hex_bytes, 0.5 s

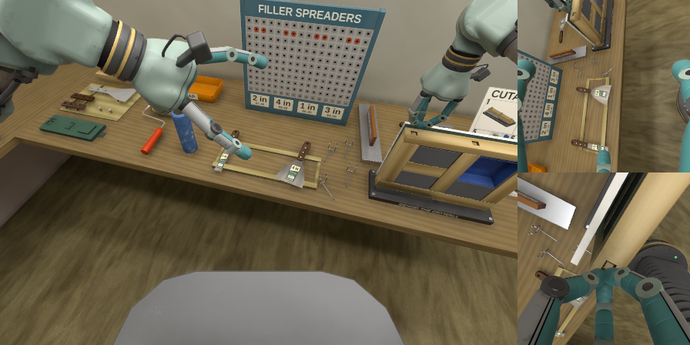R 401 412 486, 0 100 0, -27 0 -96, 0, tips 0 -5 146, 5 4 147, -5 4 145. L -39 250 320, 71 67 22, 20 10 -97, 142, tips 0 82 147, 71 -41 147, -71 -41 147. Base. Head 0 51. Camera 691, 0 79 62, 100 0 0

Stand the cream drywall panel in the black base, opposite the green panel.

8058017F1800800800FFF8007468838DD88B8D571E86F8C57FE7FD7FF800800800000800800800800800800800800800800800800800800
